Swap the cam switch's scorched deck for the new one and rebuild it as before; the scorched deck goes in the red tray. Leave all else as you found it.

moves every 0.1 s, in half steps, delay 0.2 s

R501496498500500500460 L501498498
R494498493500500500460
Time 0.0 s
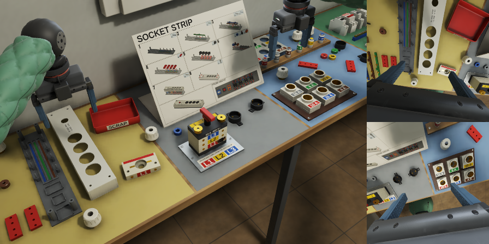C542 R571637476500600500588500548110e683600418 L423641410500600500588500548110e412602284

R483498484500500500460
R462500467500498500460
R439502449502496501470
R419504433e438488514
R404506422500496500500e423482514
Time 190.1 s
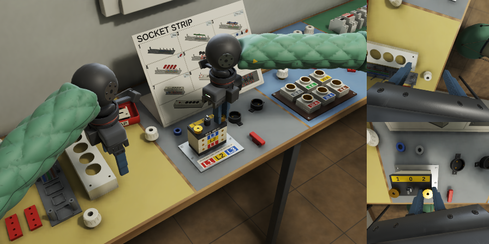C542 R520665432500600500575500566022e646621432 L454652383500600500557500418080e404614268

R503496499500616500500e491484496
R503498499500616500500
R503498499500616500500e489482495
R503498499500616500500
R503496499500614500500e489482495
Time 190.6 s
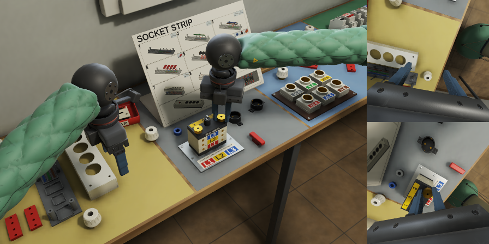C542 R520665432500600500594500466022e646615430 L454652383500600500557500418080e404614268

R503496499500614500500
R503498499500616500500e490478494
R503498499500614500500
R503498499500614500500
R503498499500616500500e490480494
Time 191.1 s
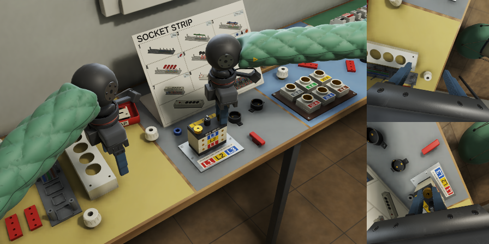C542 R520665432500600500516500401022e646608428 L454652383500600500557500418080e404614268

R503496499500616500500
R503496499500614500500
R503496499500614500500e484476491
R503498499500616500500
R503498499500616500500e485472490
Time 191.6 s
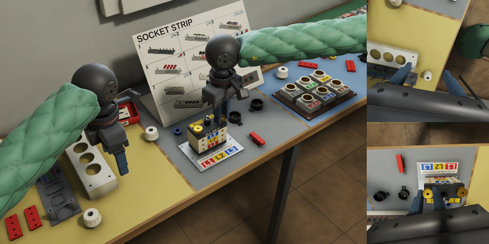C542 R520665432500600500423500437022e646601426 L454652383500600500557500418080e404614268

R503496499500614500500
R503496499500614500500
R503496499502616501500e482470486
R503496499502616501500
R503498499500616500500e479466483
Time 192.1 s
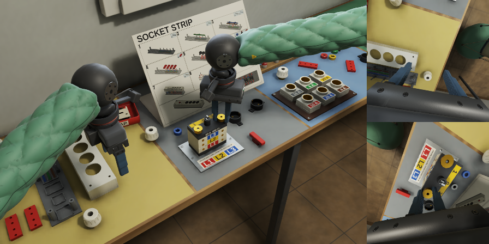C542 R520665432500600500407500536022e645592422 L454652383500600500557500418080e404614268

R503498499500608500511
R503496499500566500500
R503496499500524500500
hold
hold
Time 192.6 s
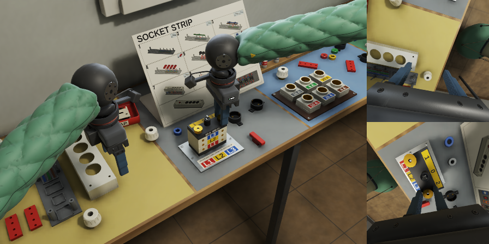C542 R519665432500600500464500593033e643582417 L454652383500600500557500418080e404614268

hold
R504498500500454500500
R503498499500406500500
R502500501500388500500e497546524
R503498499500386500500
R503496499500384500500
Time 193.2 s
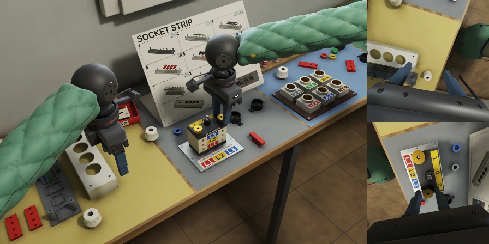C542 R520665432500600500436500577033e644586419 L454652383500600500557500418080e404614268

R503496499500384500500
R503498499500384500500e494542519
R503498499499386502500
R503498499499384502500
R503500499500386500500e492538514
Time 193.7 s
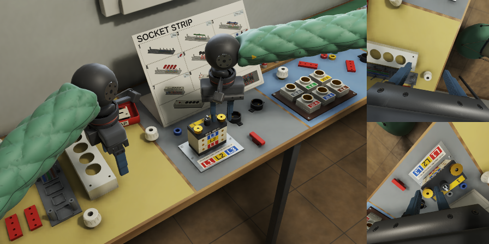C542 R520665432501600500401501483033e645596424 L454652383500600500557500418080e404614268

R503498499500384500500
R503496497500382500500
R504498500500386500500e493532512
R503498499500384500500
R501496498500384500500
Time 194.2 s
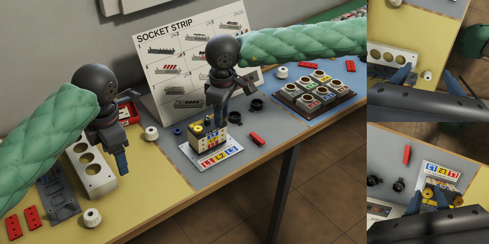C542 R520665432500600500467500406033e646605427 L454652383500600500557500418080e404614268

R503498499500384500500e491536511
R503498499500386500500
R503498499500386500500
R503498499500386500500e490530509
R503496499500388500500
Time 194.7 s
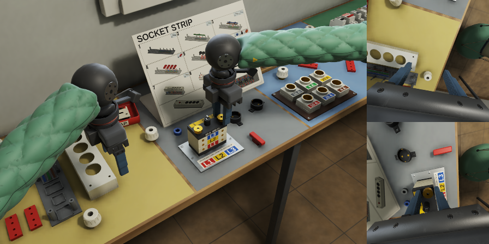C542 R520665432500600500574500433033e646613430 L454652383500600500557500418080e404614268

R503496499500386500500
R503498499500386500500e491528507
R503498499500384500500
R503496499500384500500e489524506
R503498499500384500500
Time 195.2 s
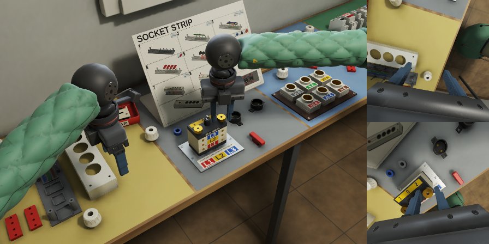C542 R520665432500600500598500520033e646618431 L454652383500600500557500418080e404614268

R503498499500394500479
R503498499500432500500
R503496499500472500500
R503498499
hold
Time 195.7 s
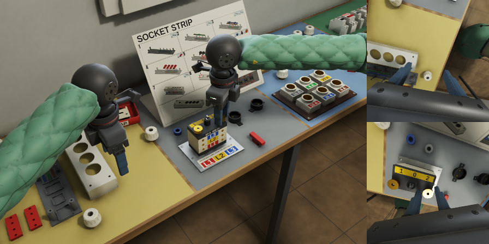C542 R520665432500600500543500590030e646623432 L454652383500600500557500418080e404614268

hold
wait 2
R503498499500548500500e490492498
R503498499500594500500
R503498499500612500500
R503498499500614500500e494486498
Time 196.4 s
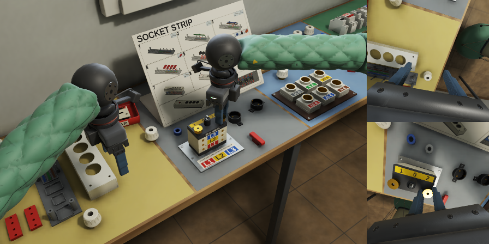C542 R520665432500600500553500585022e646622432 L454652383500600500557500418080e404614268

R503498499500616500500
R503498499500616500500e491482496
R503498499500616500500
R503498499500616500500
R503498499500614500500e491484496
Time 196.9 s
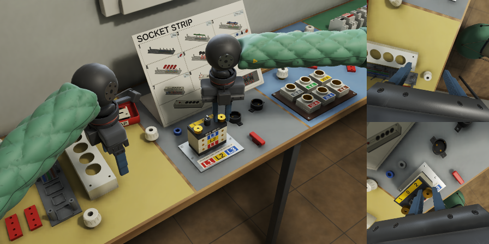C542 R520665432500600500600500497022e646616431 L454652383500600500557500418080e404614268

R503498499500616500500
R503498499500616500500e491480494
R503498499500614500500
R503498499500616500500
R503498499500616500500e490480494
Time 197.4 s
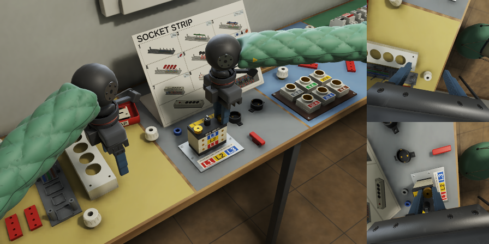C542 R520665432500600500547500412022e646610429 L454652383500600500557500418080e404614268

R503498499500614500500
R503498499500616500500
R503498499500616500500e488476493
R503498499500616500500
R503498499502616501500
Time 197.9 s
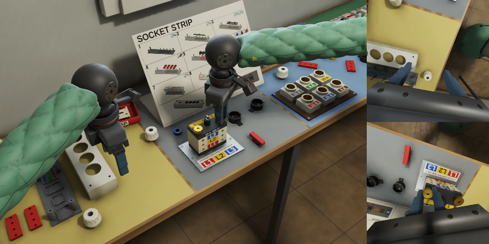C542 R520665432500600500446500416022e646603427 L454652383500600500557500418080e404614268

R503498499502614501500e487476490
R503498499500614500500
R503498499500616500500e484470487
R503498499500616500500
R503498499500616500500
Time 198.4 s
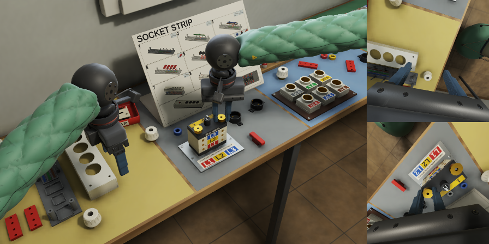C542 R520665432500600500400500506022e645594423 L454652383500600500557500418080e404614268

R503498499500614500500e480468485
R503498499500608500511
R503498499500568500500
hold
hold
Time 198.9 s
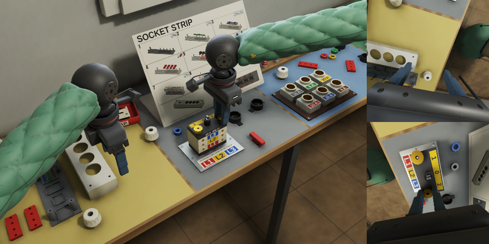C542 R520665432500600500461500592033e643583418 L454652383500600500557500418080e404614268

hold
hold
hold
hold
R503498499500452500500
R503498499500406500500
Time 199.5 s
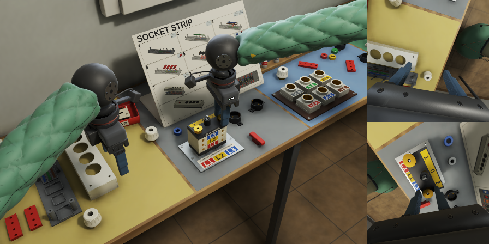C542 R520665432500600500465500594033e643583418 L454652383500600500557500418080e404614268

R503498499500388500500e497548524
R503496499500382500500
R503498499500384500500
R503498499500384500500e494544519
R503498499500384500500
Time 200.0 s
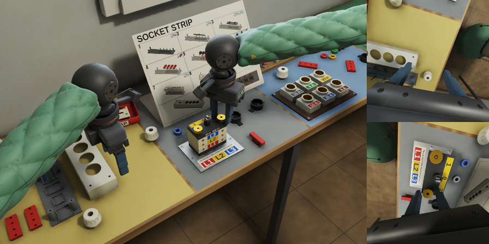C542 R520665432500600500410500543033e645591422 L454652383500600500557500418080e404614268

R503498499500384500500e493540517
R503498499499382502500
R503498499499382502500e494538515
R504498500500382500500
R503496499500384500500
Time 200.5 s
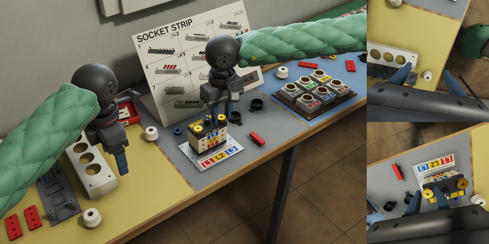C542 R519665432500600500419500442033e646600426 L454652383500600500557500418080e404614268

R503496499500388500500e490536513
R503498499500386500500
R503498499500388500500e487530510
R503500499500390500500
R501496498500388500500
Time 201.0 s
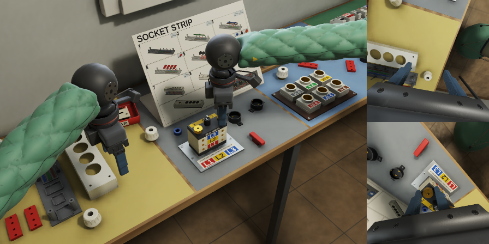C542 R520665432500600500511500401033e646608428 L454652383500600500557500418080e404614268

R503498499500388500500e490530509
R503498499500390500500
R503496499500390500500
R503498499500388500500e488528508
R503498499500390500500
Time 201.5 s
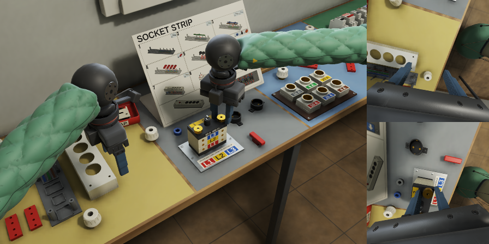C542 R520665432500600500594500467033e646616431 L454652383500600500557500418080e404614268

R503498499500414500479
R503498499500456500500
R503496499500488500500
hold
hold
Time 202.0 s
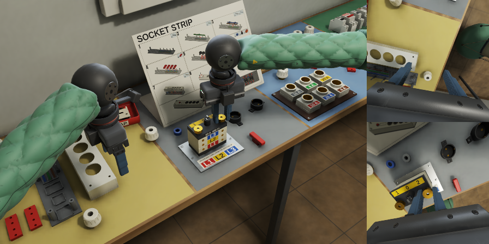C542 R520665432500600500594500535023e646619431 L454652383500600500557500418080e404614268

hold
R503496499500546500500e492494499
R503496499500592500500
R503496499500612500500
R503496499500614500500e491484496
R503496499500612500500
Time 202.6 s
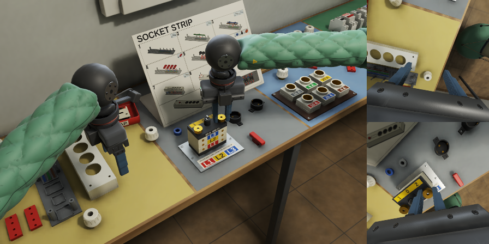C542 R520665432500600500600500504023e646617431 L454652383500600500557500418080e404614268

R503496499500610500500e489482495
R503496499500612500500
R503496499502612501500
R503496499502612501500e491480494
R503496499502612501500
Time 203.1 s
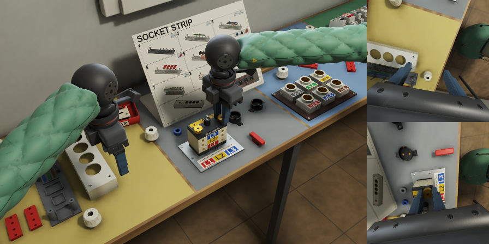C542 R520665432500600500546500411022e646610429 L454652383500600500557500418080e404614268

R503496499502612501500
R503496499502612501500e490478494
R503496499502614501500
R503496499500610500500e489476491
R503496499500610500500
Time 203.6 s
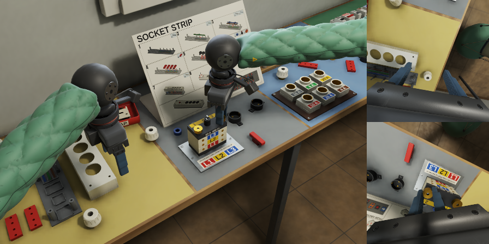C542 R520666432500600500456500410022e646604427 L454652383500600500557500418080e404614268

R503496499500610500500
R503496499500614500500e482474491
R503496499500606500500
R503496499500570500500
R503496499500530500500
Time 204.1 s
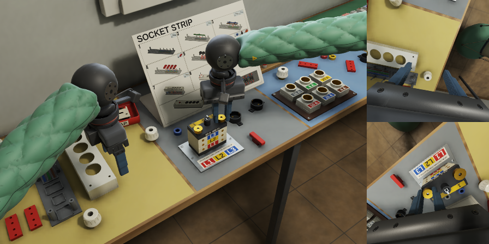C542 R520666432500600500401500489022e646596424 L454652383500600500557500418080e404614268

hold
hold
R503496499500504500512
hold
hold
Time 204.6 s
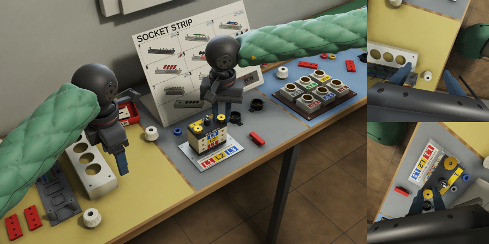C542 R520666432500600500402500519023e645594423 L454652383500600500557500418080e404614268

hold
R503496499
R503484499
R503470499500500500506
R503450499502498501500
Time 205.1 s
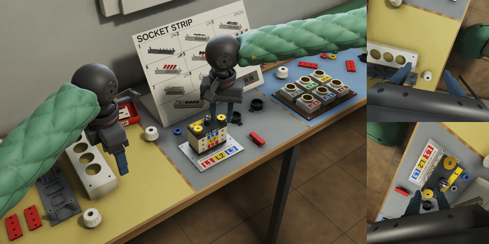C542 R520665432500600500402500520035e645594423 L454652383500600500557500418080e404614268

R504440500502492501500
R511452500500474500500
R515478500500454500500e501514507
R520496499500432500500e506524511
R522500498500416500500e509532515
